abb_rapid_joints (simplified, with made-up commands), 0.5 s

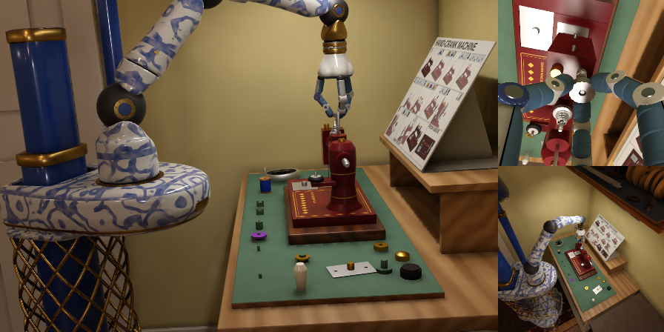R joints -44 35 -5 75 3 71 36, 458 368 250, 0 0 -100, 100 6 0, 19, tips 0 -16 146, 16 9 146, -15 10 147. Torso joints 519. Base. Camera 888 -1104 482, -41 88 -23, 91 41 -7
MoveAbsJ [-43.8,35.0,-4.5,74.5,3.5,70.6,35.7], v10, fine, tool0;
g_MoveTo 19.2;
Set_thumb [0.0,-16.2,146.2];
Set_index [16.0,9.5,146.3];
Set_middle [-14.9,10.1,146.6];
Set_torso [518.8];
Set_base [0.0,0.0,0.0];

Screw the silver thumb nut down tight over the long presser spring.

MoveAbsJ [-51.2,36.2,-16.7,74.1,11.3,71.2,91.7], v100, fine, tool0;
g_MoveTo 4.7;
Set_thumb [-1.0,-5.0,141.1];
Set_index [-2.0,3.5,136.3];
Set_middle [-1.7,4.5,140.8];
Set_base [0.1,0.0,0.0];
